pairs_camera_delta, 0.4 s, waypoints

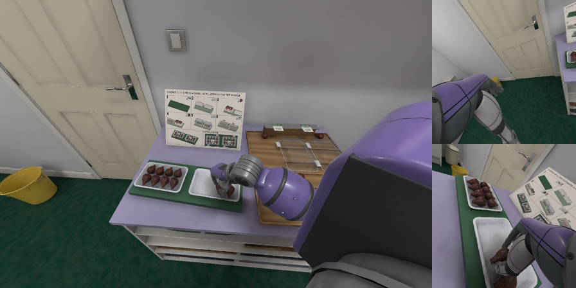R 11 167 587, 0 75 66, -58 -54 61, 19, tips 15 23 124, 15 69 125, 7 45 63, -10 42 56. L -546 212 32, 0 73 68, 57 56 -61, 96, tips 15 12 123, 21 -106 124, 4 -106 125, -13 -107 122. Base. Head -34 42. Camera 1359, 0 -74 -68

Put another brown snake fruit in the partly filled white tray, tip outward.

R: position x=+0 y=+13 z=+12 rotation rx=+0.7 ry=-0.2 rz=-0.6 grip=-15 thumb thumb_x=+0 thumb_y=+11 thumb_z=-2 index index_x=+1 index_y=-10 index_z=-3 middle middle_x=+0 middle_y=+0 middle_z=+0 ring ring_x=+0 ring_y=-1 ring_z=+1 | L: position x=+0 y=+0 z=+0 rotation rx=-0.3 ry=+0.1 rz=+0.0 | base forward=+0 left=+0 turn_left=+0.0 | head pan=+0.1 tilt=+0.0
